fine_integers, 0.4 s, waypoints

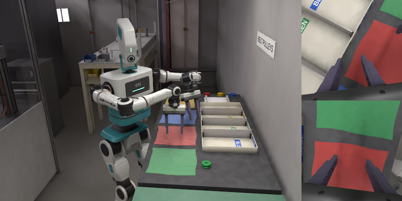R 444 7 74, 2 -3 -100, -80 -61 0, 75. L 450 200 100, 32 -8 -94, -28 -96 -1, 49. Base. Camera 1429 -1098 844, -68 64 -36, 70 72 -5
44395,677,7360,27981,-13849,463,7522,44968,20038,10046,30279,-4336,5210,4876,0,0,0

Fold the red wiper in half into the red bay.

44193,1070,6035,28056,-13882,490,6522,38574,17099,7913,29247,-8387,4357,5276,-19,5,-3
